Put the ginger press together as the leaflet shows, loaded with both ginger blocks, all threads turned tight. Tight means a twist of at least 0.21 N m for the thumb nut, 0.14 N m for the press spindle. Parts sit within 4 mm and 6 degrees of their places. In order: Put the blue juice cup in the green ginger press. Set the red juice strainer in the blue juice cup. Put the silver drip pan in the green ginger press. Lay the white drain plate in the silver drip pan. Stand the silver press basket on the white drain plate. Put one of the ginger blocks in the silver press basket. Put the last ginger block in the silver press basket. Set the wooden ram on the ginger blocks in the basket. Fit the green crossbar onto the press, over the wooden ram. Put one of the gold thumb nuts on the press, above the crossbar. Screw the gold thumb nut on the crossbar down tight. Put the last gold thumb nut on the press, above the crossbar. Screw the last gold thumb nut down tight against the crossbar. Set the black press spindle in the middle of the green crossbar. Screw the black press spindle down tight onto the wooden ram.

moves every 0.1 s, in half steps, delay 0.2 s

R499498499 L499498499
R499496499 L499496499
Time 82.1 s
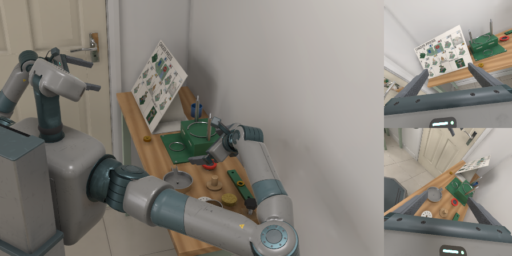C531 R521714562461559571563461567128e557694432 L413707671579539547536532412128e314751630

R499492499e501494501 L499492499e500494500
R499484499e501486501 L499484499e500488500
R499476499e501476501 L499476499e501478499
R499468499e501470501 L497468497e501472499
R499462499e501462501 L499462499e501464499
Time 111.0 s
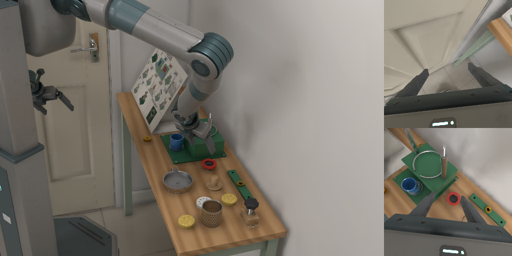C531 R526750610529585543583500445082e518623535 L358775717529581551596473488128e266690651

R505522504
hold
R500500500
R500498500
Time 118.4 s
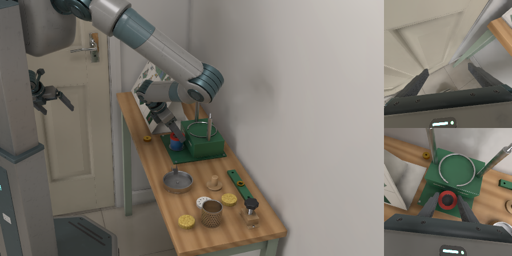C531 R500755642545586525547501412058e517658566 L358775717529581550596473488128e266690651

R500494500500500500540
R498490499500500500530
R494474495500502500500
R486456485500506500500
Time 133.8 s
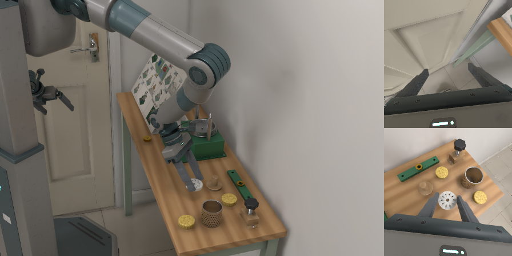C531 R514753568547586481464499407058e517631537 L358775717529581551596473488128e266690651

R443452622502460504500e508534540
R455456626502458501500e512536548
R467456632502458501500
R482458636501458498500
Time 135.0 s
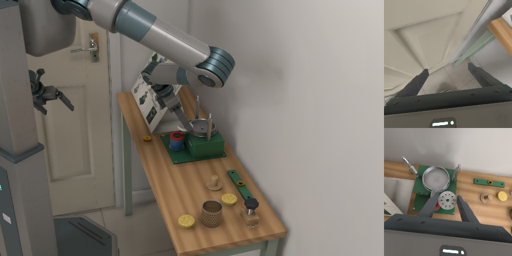C531 R511734635548586517534500406058e524641561 L358775717529581550596473488128e266690651

R546530559502482497500
R526534532502488497500
R510526513
hold
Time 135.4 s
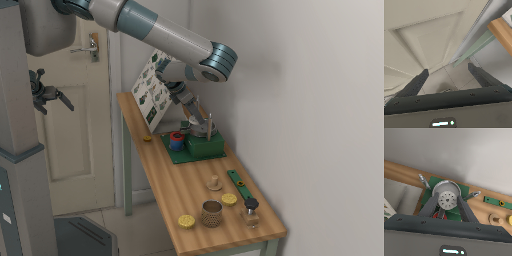C531 R520739647548584525546500411058e525641566 L358775717529581550596473488128e266690651

hold
hold
hold
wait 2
R512500507
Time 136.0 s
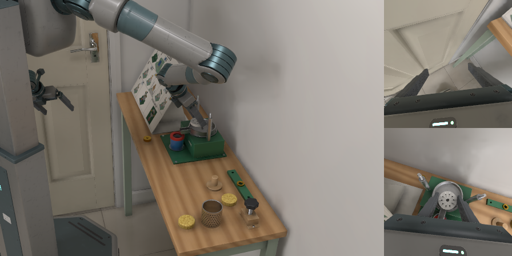C531 R520739647548584525547500412058e525641567 L358775717529581550596473488128e266690651

R525504513
R528512516
R523518512502500501500
R511520506
R504518501
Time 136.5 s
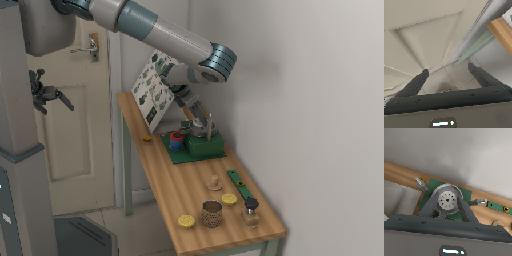C531 R524741650548584525547500412058e525642568 L358775717529581550596473488128e266690651

R498518499
R498518499
R497520500
R498518499
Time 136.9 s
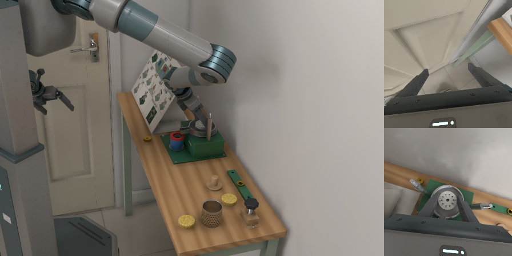C531 R525745650547584526547501412058e525643568 L358775717529581550596473488128e266690651

R498512499
hold
hold
R497498500500500500510
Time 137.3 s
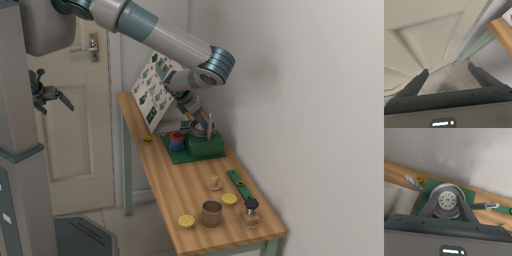C531 R525748650548584526547500412058e524645569 L358775717529581550596473488128e266690651

R497498500500500500507
R497496500
R498490499
R497470498
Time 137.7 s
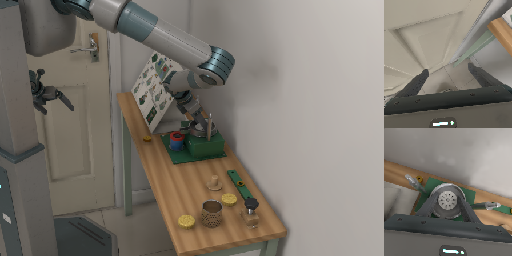C531 R525748650547584526547500412065e524645569 L358775717529581550596473488128e266690651

R495444496
R494410495500502500500
R493386492499508502500
R493374480498520503500e515442479
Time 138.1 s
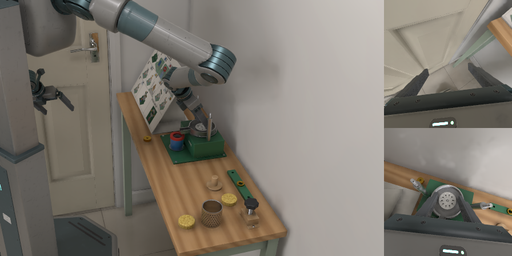C531 R525740650547584526547501412065e525641567 L358775717529581550596473488128e266690651

R492376460499534504500e512444484
R493394435499544504500
R496414415498548503500
R499440397498548503500
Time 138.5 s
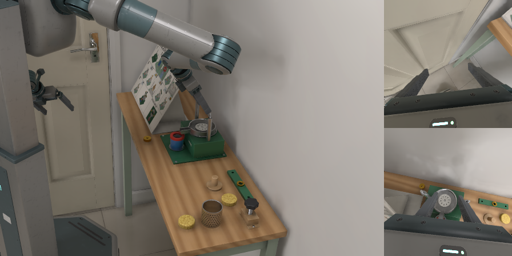C531 R524719644549585517532501405065e528631562 L358775717529581550596473488128e266690651

R502462387497550500500
R501480381497550500500
R500494378497550498500
R501502377498548496500
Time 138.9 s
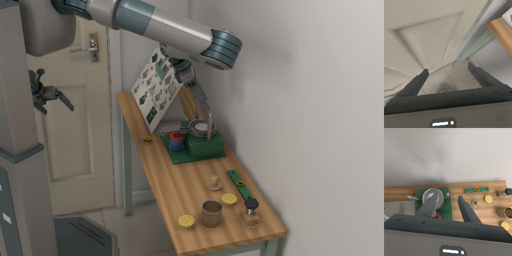C531 R524711626551586502503500400065e526625553 L358775717529581550596473488128e266690651

R502512372496548495500
R501518367498544493500
R501524364498540493500
R501530361499526494500
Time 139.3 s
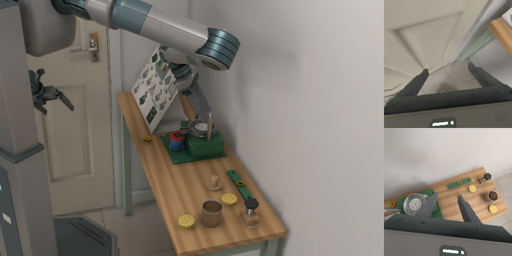C531 R525713604551585486474500403065e523621543 L358775717529581550596473488128e266690651

R501534364500514497500
R503540365
R502544370
R502548370
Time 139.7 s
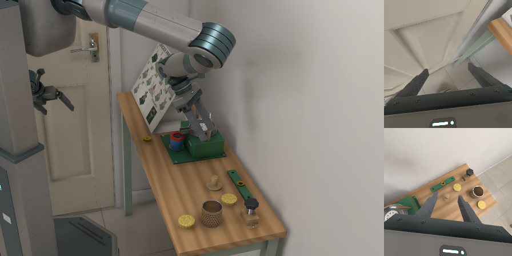C531 R526720577551584480463500407065e517612531 L358775717529581550596473488128e266690651

R502550372
R501554374
R503558378
R503564385
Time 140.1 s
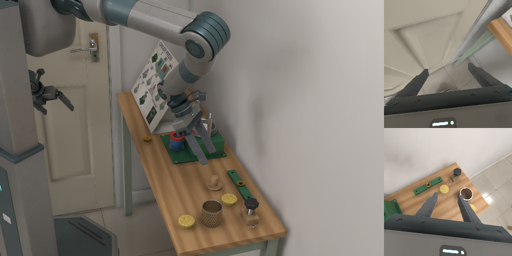C531 R526729555551584480463500407065e513604524 L358775717529581551596473488128e266690651

R502568397
R499570424
R499566454
R497548480
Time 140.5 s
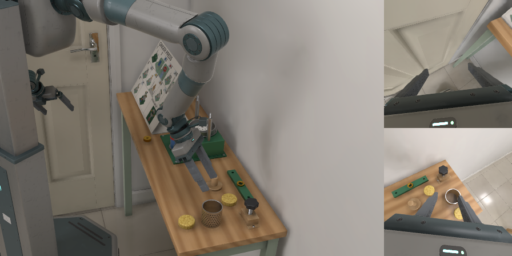C531 R527740539551584480463500407065e513606524 L358775717529581551596473488128e266690651

R498526493
hold
hold
hold
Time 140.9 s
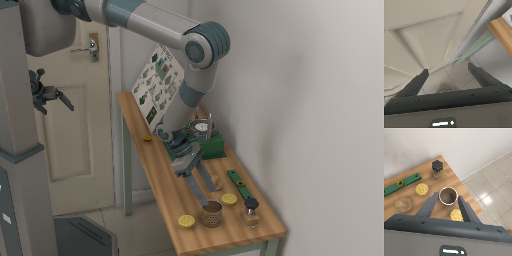C531 R527747536551584480463500407065e514612526 L358775717529581550596473488128e266690651

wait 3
R499498502
hold
R500498503
R499498502
hold
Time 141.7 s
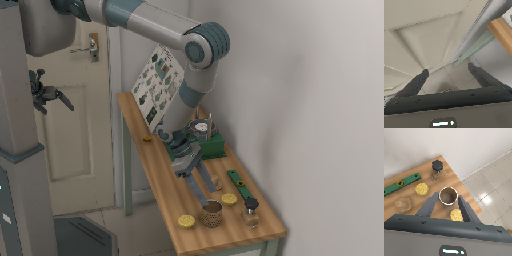C531 R527747537551584480463500407065e514612526 L358775717529581551596473488128e266690651

hold
R501506498500500500527
R502514497
R506522495
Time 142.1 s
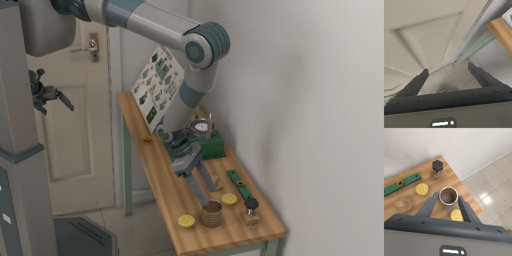C531 R527747537551584480463500407085e514612526 L358775717529581551596473488128e266690651

R508528493
R513540492
R513550492
R515550493
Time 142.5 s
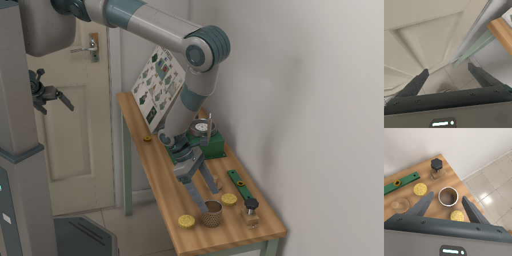C531 R529752535551584480463500407092e515616528 L358775717529581551596473488128e266690651

R512540494e507534520
R507522498
R502510501
hold
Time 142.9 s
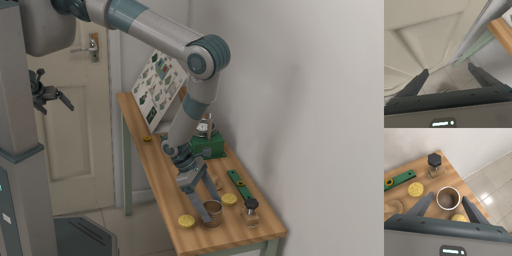C531 R532760535551584480463500407092e516623531 L358775717529581551596473488128e266690651

hold
hold
R498496499500500500472
hold
hold
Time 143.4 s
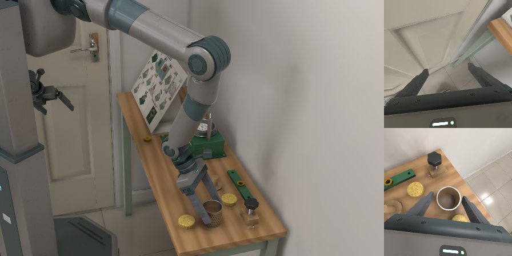C531 R532760534551584480463500407087e516623532 L358775717529581551596473488128e266690651

hold
R499486502
R498468503500500500496
R497444518
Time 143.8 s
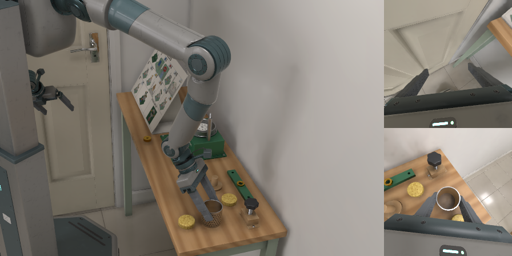C531 R532760534551584480463500407067e516622531 L358775717529581551596473488128e266690651

R495424544
R493414570
R492412591
R492416601
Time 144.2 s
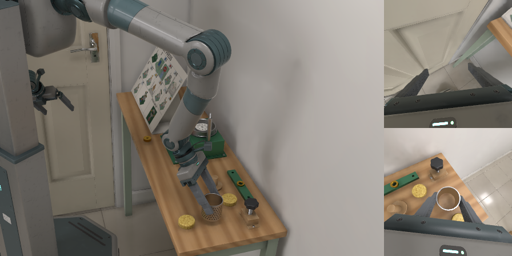C531 R531751539550584480463500407067e515614528 L358775717529581551596473488128e266690651

R493420607
R492424608
R492428611
R491430613
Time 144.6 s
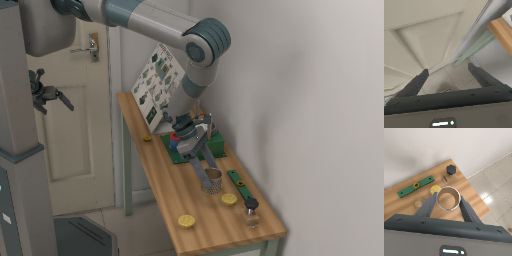C531 R530735558550584480463500407067e515609527 L358775717529581551596473488128e266690651

R492432616
R492432616
R491434617500498500500
R492438618500490500500
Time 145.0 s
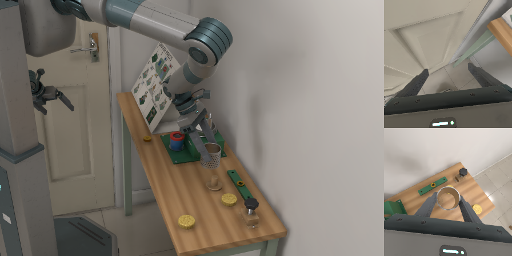C531 R529725575550584480463500407067e517612531 L358775717529581551596473488128e266690651

R491442623500478503500
R491446623502466504500e523518549
R490448624502458504500
R491454620502456504500
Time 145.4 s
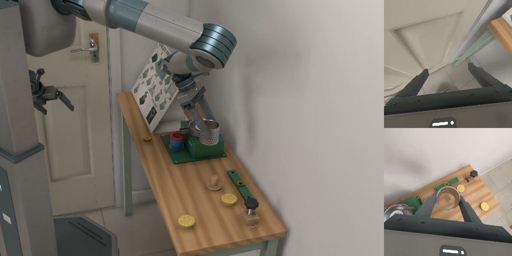C531 R528714596551585483470499405067e521618539 L358775717529581550596473488128e266690651

R489460619502454504500
R491468617502454501500
R491474617503454500500
R491488617501454498500
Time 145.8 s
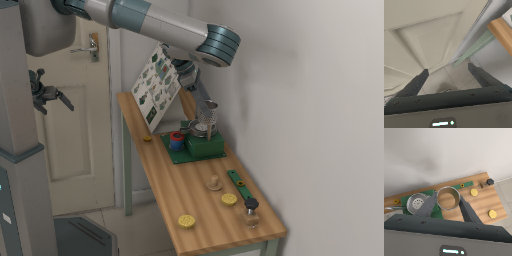C531 R527707617551586498496499400067e525620548 L358775717529581550596473488128e266690651

R489504619502454497500
R491532610502454497500
R490564594504456495500
R493590567504460495500
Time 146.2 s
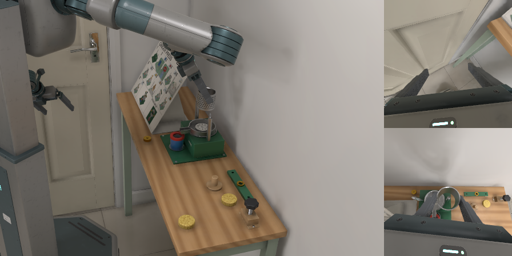C531 R525707641550586514527500404067e528625559 L358775717529581550596473488128e266690651

R493606537504468495500
R495604514502480497500e493540517
R494590501501490498500
R497564498
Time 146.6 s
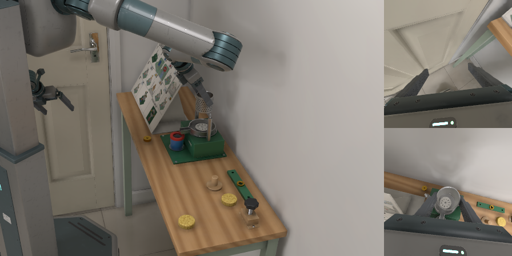C531 R525724650548584525546500411067e527633564 L358775717529581550596473488128e266690651

R497536498
R497514498
R497502498
hold
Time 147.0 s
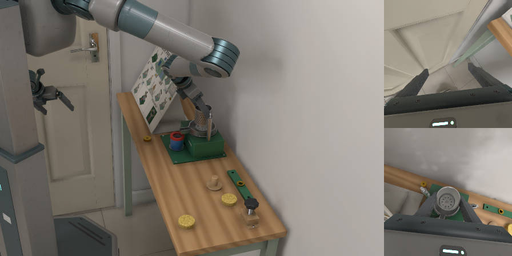C531 R525733650548584526547500412067e527637566 L358775717529581550596473488128e266689651

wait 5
R497496498
hold
hold
hold
R498506499
R498516499501500498500
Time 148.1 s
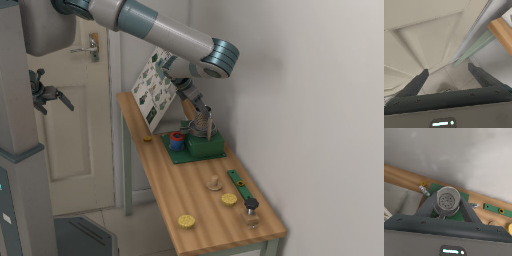C531 R524733650548584526547500412067e527637566 L358775717529581550596473488128e266690651

R498518499
R498516499
R497516498
R497518500
